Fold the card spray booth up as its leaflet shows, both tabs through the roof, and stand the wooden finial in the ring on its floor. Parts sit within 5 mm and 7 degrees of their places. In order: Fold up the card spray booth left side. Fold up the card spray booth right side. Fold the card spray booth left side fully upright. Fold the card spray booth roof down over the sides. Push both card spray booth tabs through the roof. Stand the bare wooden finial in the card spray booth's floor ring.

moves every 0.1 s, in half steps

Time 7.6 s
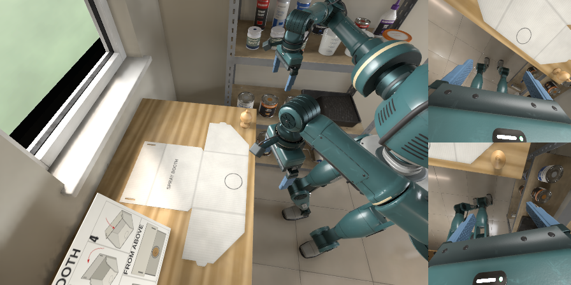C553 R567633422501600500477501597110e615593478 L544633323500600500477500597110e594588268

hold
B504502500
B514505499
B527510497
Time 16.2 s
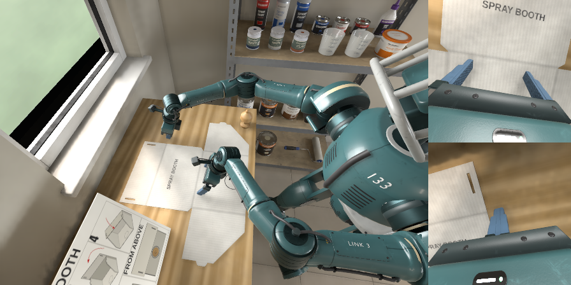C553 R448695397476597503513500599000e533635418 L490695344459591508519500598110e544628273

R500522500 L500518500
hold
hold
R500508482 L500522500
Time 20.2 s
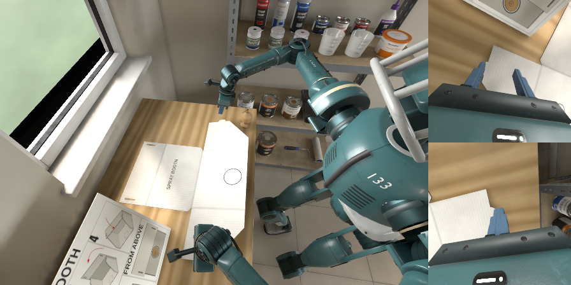C553 R508684427484599502513500599000e588619454 L488682279474596512498487599060e558622220

R517502507499500497500 L500502482499498497500
L498502499
hold
R498506499499500497500 L500506500
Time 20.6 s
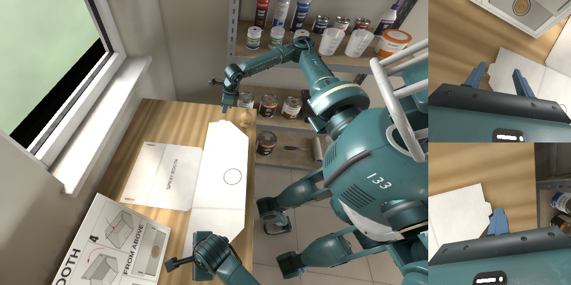C553 R513684429486599502513500599000e590618455 L488683274476596512496487599060e559622219

R497536496497500485500 L498530504
R497566492496500473500 L497554510
R497564489498500478500 L498554512
R497540489 L500538513e495508509
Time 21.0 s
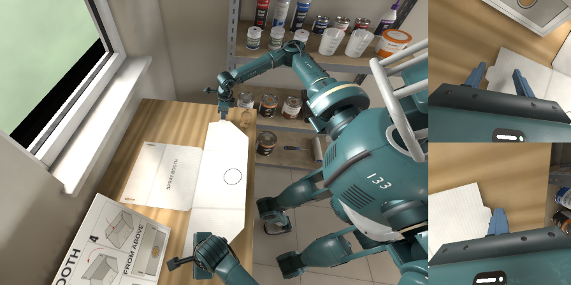C553 R512693428499600500513501599000e581622453 L488690276476596511496487599060e557626221

R499518488 L504518513e496502507
R498504487 L502502513
R498490490 L502492510
R498478490 L502478510
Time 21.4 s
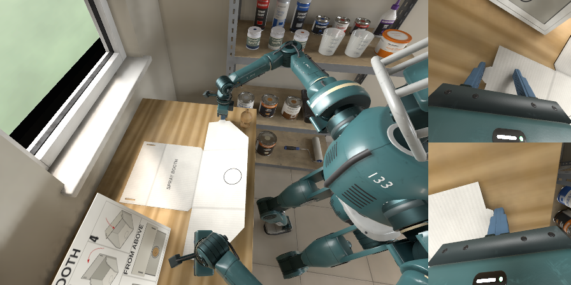C553 R512696426500600500513500599000e580622453 L488693277475596511495488599061e557626222

R497462485 L502460517
R497446476 L503446524
R496430464493498501500 L507430538504500500500
R495422454487498502500 L508420549
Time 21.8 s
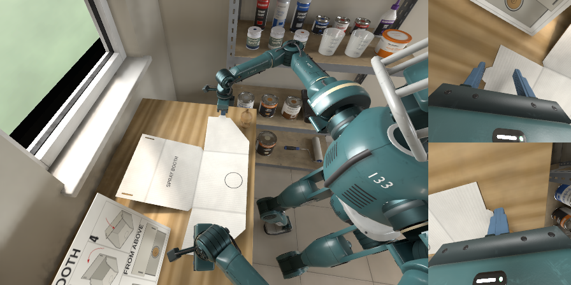C553 R512687424500600500513500599000e580621453 L488684279475596510495488599062e556621223

R493422449487500502500 L507420556
R492430446488500501500 L508428558
R494458463491500500500 L507458542
R498486486
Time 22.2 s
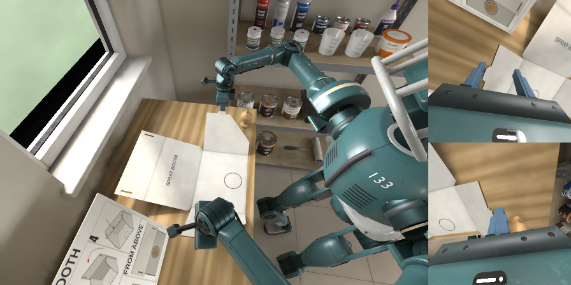C553 R510671414499600492513508599000e578622452 L490667289475596511495488599061e554614228

hold
hold
R498494490488500510500 L498530483
R496486478474502520500 L494560463
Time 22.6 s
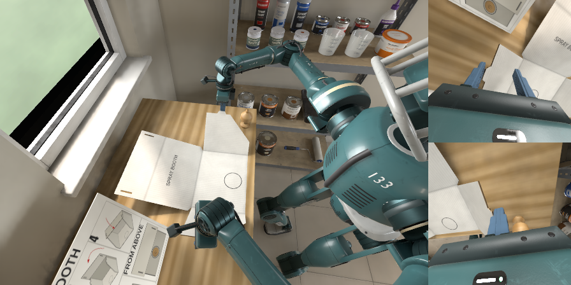C553 R510670413498600490513510599000e580621453 L490668290475596511495487599061e554615227

R493474453472504524500 L496572460
R491468432474504525500 L498564470
R486474418472506524500 L498540486
R486486411469506520500 L500514496
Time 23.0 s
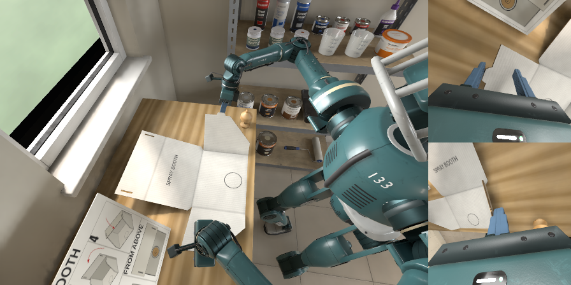C553 R508665402480593471512532594000e586619454 L489682281475596512495487599061e556622223

R488506406469506516500
R488530401473504513500
R485546404477502509500
R487542417484500505500
